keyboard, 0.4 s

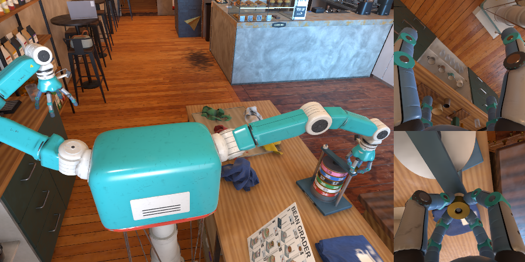R 709 794 827, -1 100 1, 62 1 -79, 20, tips 0 -18 121, 16 0 121, 0 16 120, -17 0 121. L -564 551 923, 0 100 0, 98 0 20, 126, tips 0 73 123, 73 0 123, 0 -73 123, -73 0 123. Base. Camera 1073, 1 59 81, 100 -2 0

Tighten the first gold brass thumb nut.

R> k1 e45 x15
